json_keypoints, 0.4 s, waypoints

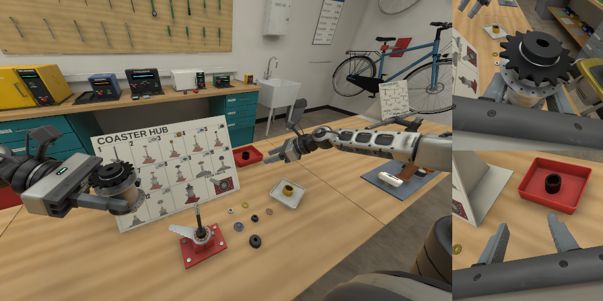R 489 -431 101, 64 42 -65, 55 -83 1, 57. L 390 43 235, -37 -85 -37, -92 40 0, 48. Base. Camera 119 -40 475, 74 -38 -56, -45 -89 0
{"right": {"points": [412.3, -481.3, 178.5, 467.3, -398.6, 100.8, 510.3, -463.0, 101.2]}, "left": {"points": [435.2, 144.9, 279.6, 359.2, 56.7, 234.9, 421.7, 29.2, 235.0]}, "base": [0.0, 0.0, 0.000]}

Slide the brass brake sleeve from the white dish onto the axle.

{"right": {"points": [350.5, -520.1, 175.9, 360.9, -420.9, 98.7, 428.6, -458.3, 98.6]}, "left": {"points": [434.9, 145.2, 281.0, 363.6, 54.8, 236.3, 416.9, 31.5, 236.5]}, "base": [-0.6, 0.0, 0.000]}
